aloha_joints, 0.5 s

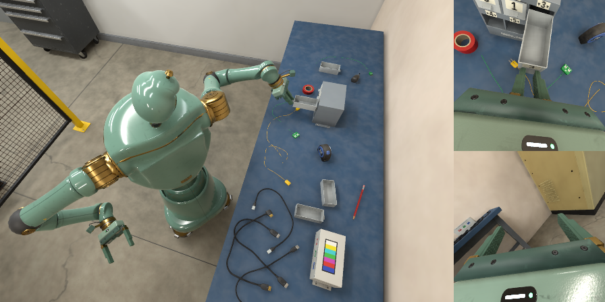R joints -28 81 -56 121 -60 -108 18, 258 -394 788, 100 -2 -7, -4 -93 -36, 110. L joints -51 20 88 125 -129 82 -25, 155 646 920, 53 38 -76, 59 -81 0, 17. Torso joints 236. Base. Camera 668 -60 1832, -44 26 -86, 58 81 -6
[-0.886, 0.357, 1.542, 2.174, -2.254, 1.438, -0.444, 0.15, -0.480, 1.410, -0.976, 2.109, -1.046, -1.890, 0.307, 1.00, 0.236, 0.000, 0.000, 0.000]

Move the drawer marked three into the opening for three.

[-0.871, 0.380, 1.528, 2.154, -2.259, 1.421, -0.444, 0.00, -0.480, 1.410, -0.976, 2.109, -1.046, -1.890, 0.308, 1.00, 0.236, 0.000, 0.000, 0.000]
